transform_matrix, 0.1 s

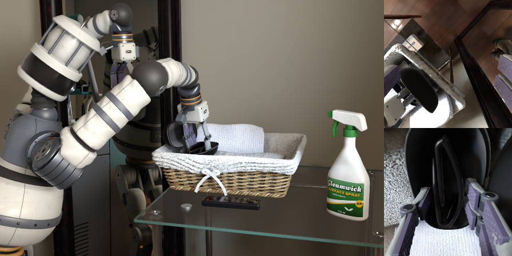R 515 -65 950, 23 12 -97, -48 88 0, 46. L 335 77 1128, 0 0 -100, 0 100 0, 120. Camera -214 -1315 1313, 48 85 -21, 87 -50 -3
right matrix: -0.848 -0.477 0.230 0.515 -0.461 0.879 0.123 -0.065 -0.261 -0.002 -0.965 0.950; gripper: 0.046
left matrix: -1.000 -0.001 0.001 0.335 -0.001 1.000 -0.001 0.077 -0.001 -0.001 -1.000 1.128; gripper: 0.120

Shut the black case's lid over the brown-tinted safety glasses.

right matrix: -0.848 -0.478 0.229 0.515 -0.462 0.878 0.123 -0.065 -0.260 -0.002 -0.966 0.956
left matrix: -1.000 -0.001 0.016 0.340 -0.001 1.000 -0.011 0.077 -0.016 -0.011 -1.000 1.125
